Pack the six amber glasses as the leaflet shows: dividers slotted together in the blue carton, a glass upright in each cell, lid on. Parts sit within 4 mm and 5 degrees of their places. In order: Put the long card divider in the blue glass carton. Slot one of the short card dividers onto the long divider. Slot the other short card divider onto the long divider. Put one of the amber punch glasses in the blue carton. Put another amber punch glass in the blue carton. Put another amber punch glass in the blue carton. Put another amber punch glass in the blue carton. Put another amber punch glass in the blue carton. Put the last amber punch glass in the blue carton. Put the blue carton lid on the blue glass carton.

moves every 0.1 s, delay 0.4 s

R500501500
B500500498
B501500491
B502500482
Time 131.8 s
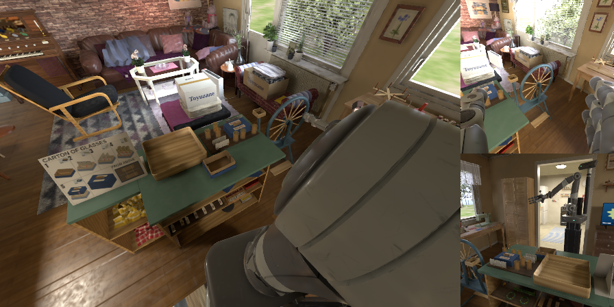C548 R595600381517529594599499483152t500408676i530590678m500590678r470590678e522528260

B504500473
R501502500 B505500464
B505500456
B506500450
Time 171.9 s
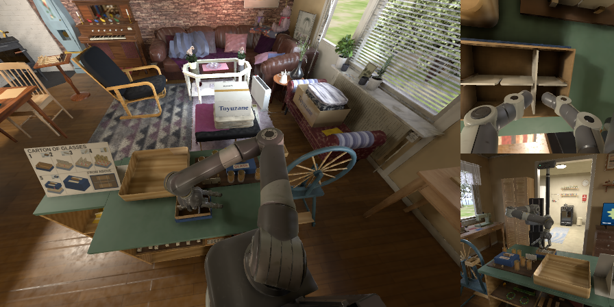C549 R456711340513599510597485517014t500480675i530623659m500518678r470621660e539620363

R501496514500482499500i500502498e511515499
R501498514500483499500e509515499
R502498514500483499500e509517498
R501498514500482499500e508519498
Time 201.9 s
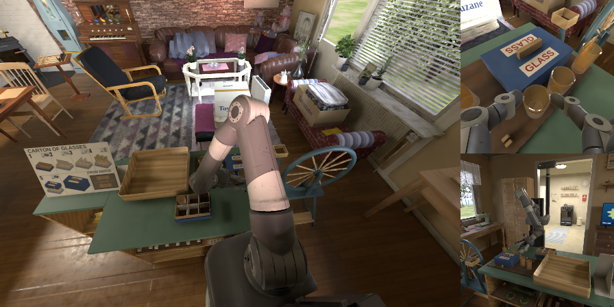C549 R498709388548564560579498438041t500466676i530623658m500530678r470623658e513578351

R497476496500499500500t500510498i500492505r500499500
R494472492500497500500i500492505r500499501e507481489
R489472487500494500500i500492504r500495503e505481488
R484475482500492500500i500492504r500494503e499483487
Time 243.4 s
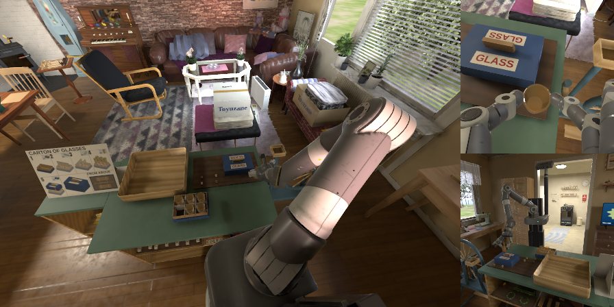C549 R536706395481574565595498530039t500467676i530608670m500529678r470611668e575564323

R487492491500482501500
R490494491500481501500
R491496492500481501500
R493496493500482501500
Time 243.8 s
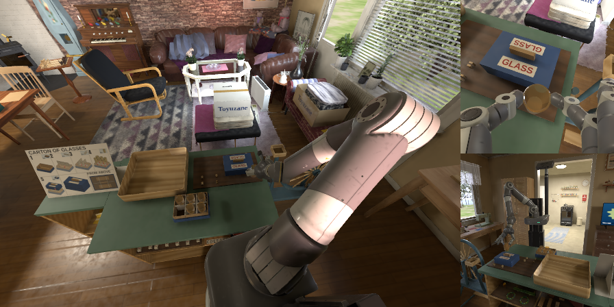C549 R531697392471574561589497545039t500467676i530604673m500529678r470602673e575557315

R494497494500482501500
R494496495501481501500
R492496495501481501500t500510498i500502498r500498500
R489497495500482501500
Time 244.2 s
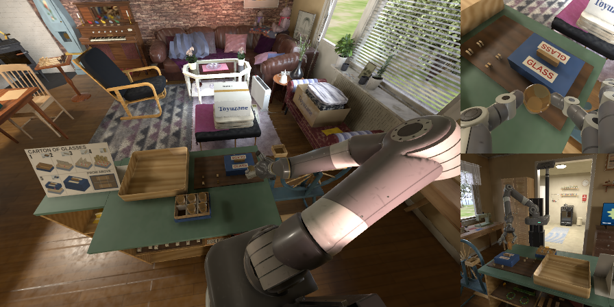C549 R528694387455574550573498569039t500467676i530605672m500529678r470599675e593563304

R485498495500482500500r500498501
R481499496500482499500m500484495r500497501
R481498496500482499500
R487498495500482500500
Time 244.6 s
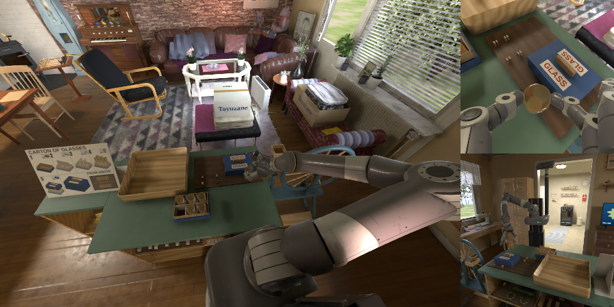C549 R522692386442574535550498586039t500467676i530604673m500530678r470597675e607584294

R491498494500482501500e504530510
R491498494500482501500e502524512
R490498494500482500500e498518517
R488498495500482500500
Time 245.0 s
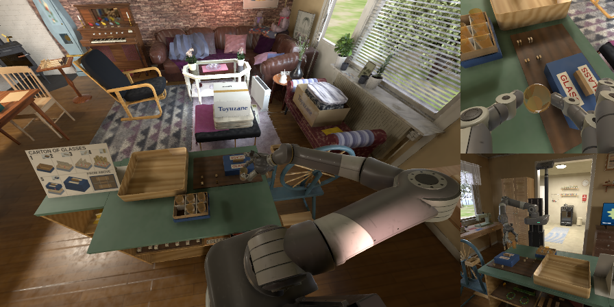C549 R516691383435574518524497597039t500467676i530601674m500530678r470594676e612596297

R485499495499482499500
R484500495499482499500
R486499495500482499500
R488499495500482500500
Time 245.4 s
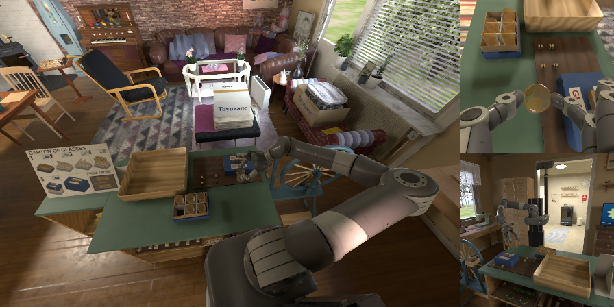C549 R511690381432573499496497600039t500467676i530601674m500529678r470594676e609604304

R489499495500481500500
R489499494500482500500e487506522
R488499494500482500500e486506522
R487499493500482500500
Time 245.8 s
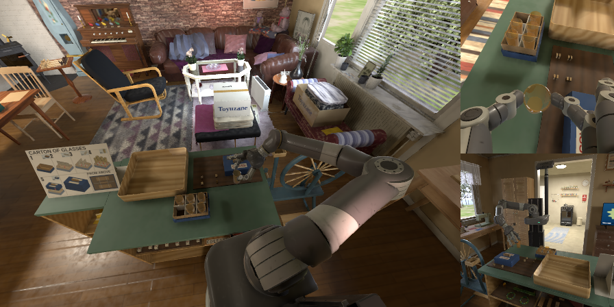C549 R505689378436574478465498594039t500467676i530601674m500529678r470594676e604606318

R486500494500482499500
R485500495500482499500
R485499495500482499500
R486499494500482499500
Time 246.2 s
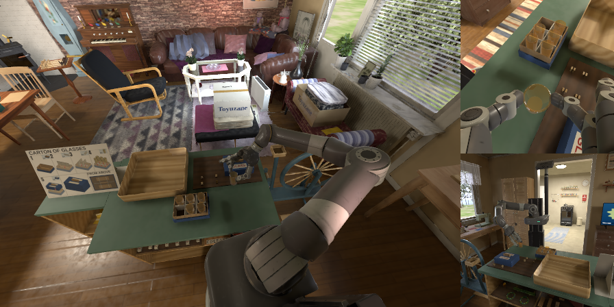C549 R501689376443573463443497582039t500467676i530601674m500529678r470594676e597607327

R487499494500482500500e480498517
R488499493500482500500e479500517
R490499492500482500500e477498517
R491499492500482500500e474495517
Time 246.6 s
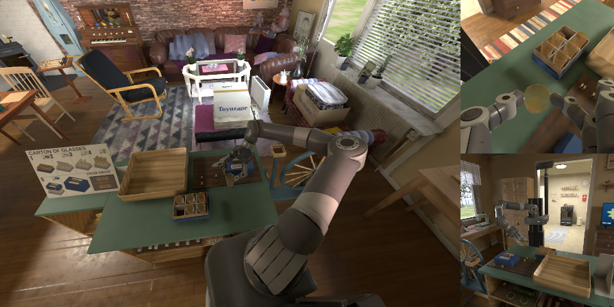C549 R495688373456574448422498563039t500467676i530601674m500529678r470594676e587605338

R492498492501482500500e471496518
R493498492501481500500e469497518
R492498491500482500500
R488499492500482500500
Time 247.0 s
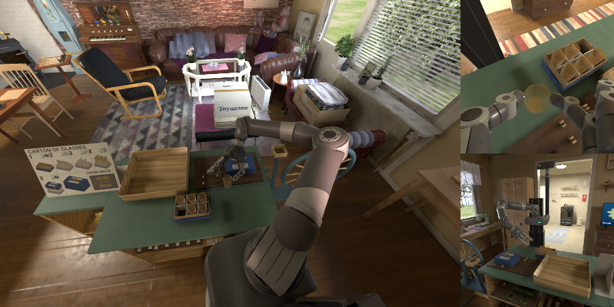C549 R494688370472573438408498538039t500467676i530601674m500529678r470594676e582604345

R485500493500482499500
R484500492500482499500
R485499492500482500500
R488499492501481500500e464499511
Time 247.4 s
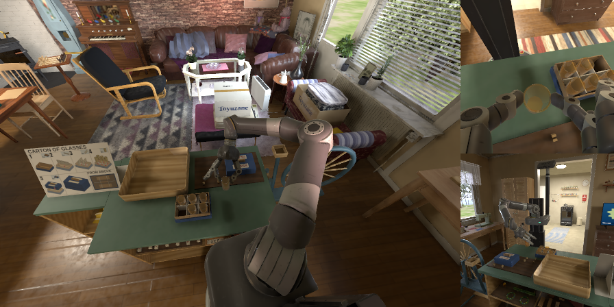C549 R491687367491573433401497511039t500467676i530601674m500529678r470594676e571601351

R489499492501482500500
R487499491500482500500
R486500492500482499500
R487500492500482499500
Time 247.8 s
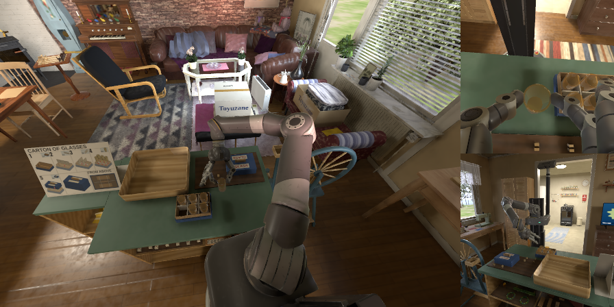C549 R487687364510573433402497482039t500467676i530601674m500529678r470594676e558597356

R488499491500482500500
R488500491501481500500e466499503
R487500491501482500500
R487500491500482500500
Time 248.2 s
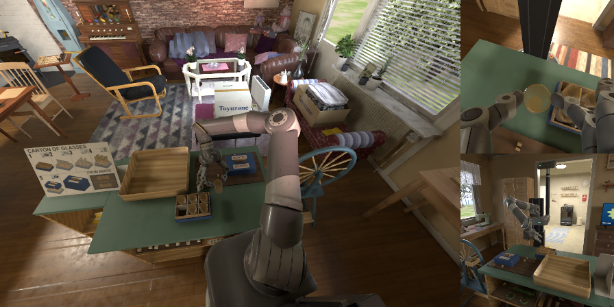C549 R481686361529573438411498455039t500467676i530601674m500529678r470594676e544595358

R488499491500482500500
R488499491500482500500
R488499491500482500500
R488500492501482500500e471498496
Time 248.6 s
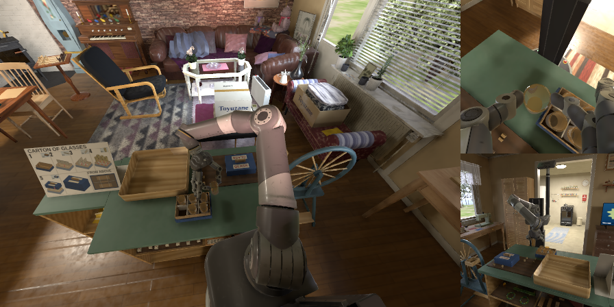C549 R476686358545574449427498432039t500467676i530601674m500529678r470594676e531592359

R488500491501482500500e473499496
R489500491500482500500e472497494
R489500491500482500500e473497493
R488499491500482500500e475497493
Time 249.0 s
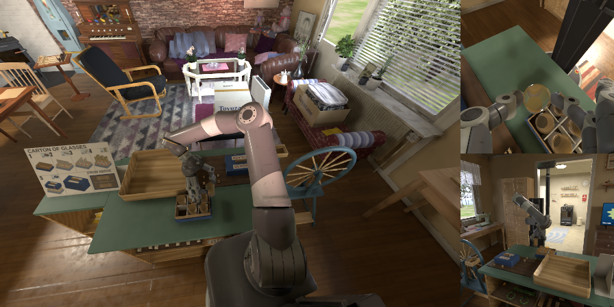C549 R470685355558574466452497412039t500467676i530601674m500529678r470594676e516588356

R489499491501483500500e478496493
R494500494501490500500
R498500497500497500500
hold
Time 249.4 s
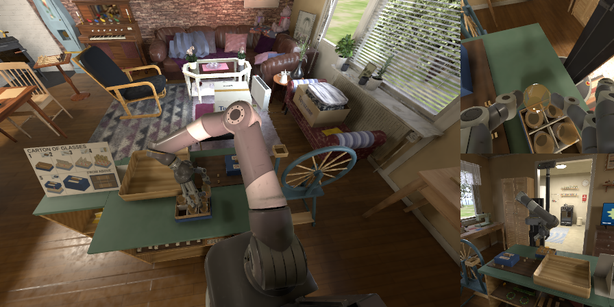C549 R465685352566574483478497402039t500467676i530601674m500529678r470594676e507585353

R501501499
hold
hold
R500501499
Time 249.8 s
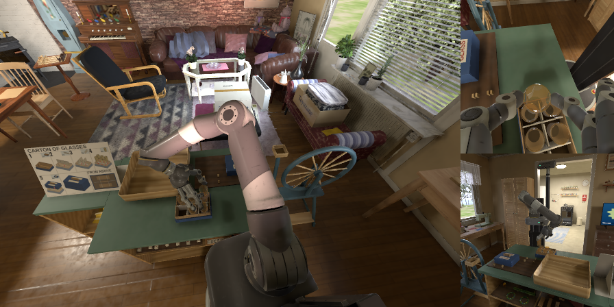C549 R463685350567574490488498401039t500467676i530601674m500529678r470594676e504584351

R499501499
hold
hold
R500501499
hold
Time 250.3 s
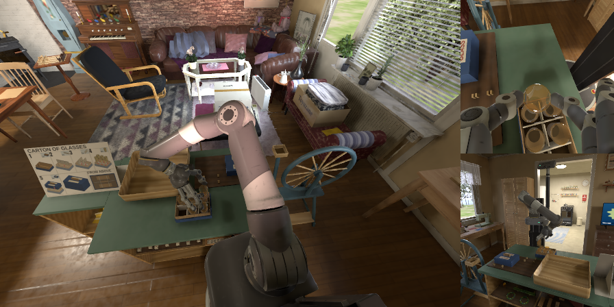C549 R463685351567574490487498401039t500467676i530601674m500529678r470594676e504584352

R498500497500497500500
R494500494500490500500
R490500491500484500500
R488500490500482500500e482498493
R489500491501481500500e484498493
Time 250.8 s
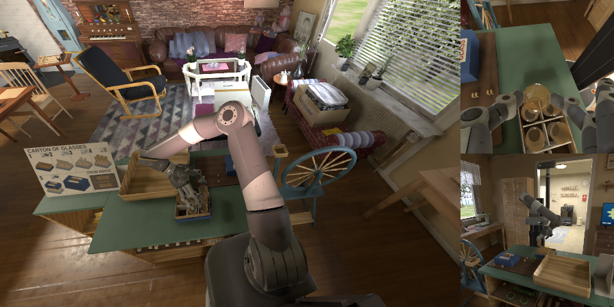C549 R463685351567574490488498401039t500467676i530601674m500529678r470594676e503584352

R490500491501481500500
R489499491500482500500
R489499491500482500500
R490500491500482500500
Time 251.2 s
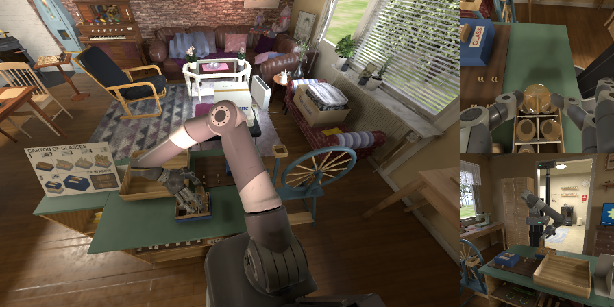C549 R459685348567574506512497401039t500467676i530601674m500529678r470594676e498582349

R490500491500482500500e490498494
R490500491500482501500e492498495
R489500491500482501500e493497494
R488500490500482500500e492497494
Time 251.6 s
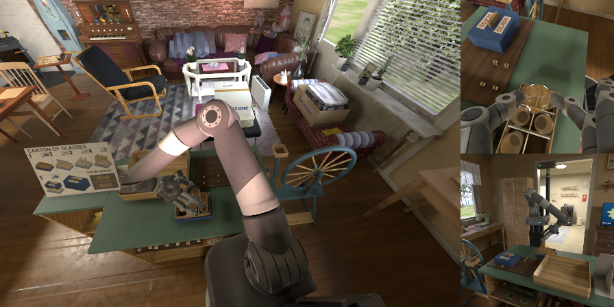C549 R454685345563574525540497408039t500467676i530601674m500529678r470594676e492578344

R487500489500482500500
R485500488500483500500
R481501486500483500500
R478502485500484500500e488502493
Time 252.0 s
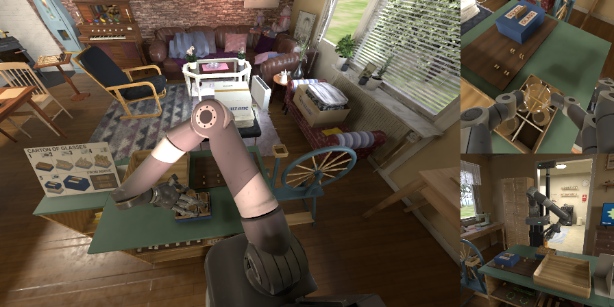C549 R448685341551574544567497426039t500467676i530601674m500529678r470594676e487575340

R477503486500489501500e487507495
R482505488500495501500e487508497
R490507493500498500500e491509500
R496508497
